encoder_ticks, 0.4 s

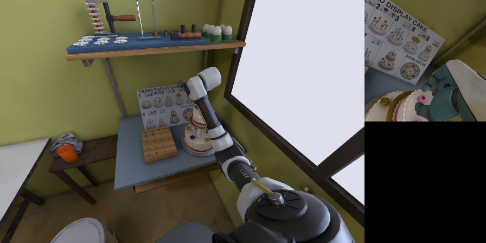R joints 38 30 102 14 -100 24, 541 -430 308, 8 -2 -100, 89 -44 8, 11, tips 15 28 124, 15 66 125, 6 43 74, -10 41 66, -21 40 60. Torso joints 436. Base. Head -32 40. Camera 65 -50 699, 65 -40 -65, -53 -85 0
2481,2390,3208,2204,905,2317,11,15,28,124,15,66,125,6,43,74,-10,41,66,-21,40,60,436,0,0,2048,1684,2505

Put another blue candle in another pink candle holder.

2505,2198,3074,2061,1023,2212,10,15,28,124,15,65,126,6,44,74,-10,41,65,-21,40,60,436,0,0,2048,1684,2505
